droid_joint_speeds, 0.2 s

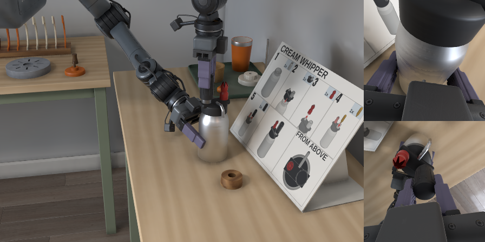R joints 94 17 -98 82 -84 6 172, 527 -80 1077, -1 0 -100, -29 -96 0, 34. L joints 34 24 -77 85 6 -16 45, 546 -67 908, 64 -65 -40, -71 -70 1, 78. Torso joints 608. Base. Camera 492 -1244 1549, -2 89 -45, 100 2 0

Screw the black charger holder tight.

[0.00, -0.01, 0.00, -0.01, 0.00, 0.00, 0.00, 0.48, 0.00, 0.00, 0.00, 0.00, 0.00, 0.00, 0.00, 0.27, 0.000, 0.000, 0.000, 0.00]
